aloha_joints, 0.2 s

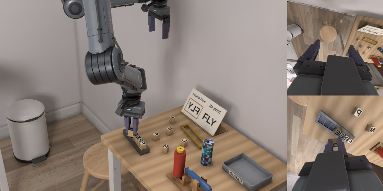R joints -20 37 -35 98 -28 -56 31, 178 -237 879, 0 0 -100, 64 -76 1, 19. L joints 18 -7 -25 87 4 -106 22, 494 40 1121, 0 0 -100, 0 -100 0, 94. Torso joints 727. Base. Camera -494 -1311 1789, 48 71 -51, 83 -55 1
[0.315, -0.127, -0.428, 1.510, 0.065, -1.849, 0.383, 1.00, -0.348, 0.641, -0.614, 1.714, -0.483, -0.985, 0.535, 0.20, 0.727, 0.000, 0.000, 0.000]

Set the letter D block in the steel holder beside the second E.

[0.315, -0.128, -0.427, 1.510, 0.065, -1.850, 0.382, 1.00, -0.216, 0.666, -0.750, 1.687, -0.561, -0.977, 0.306, 0.14, 0.727, 0.000, 0.000, 0.000]
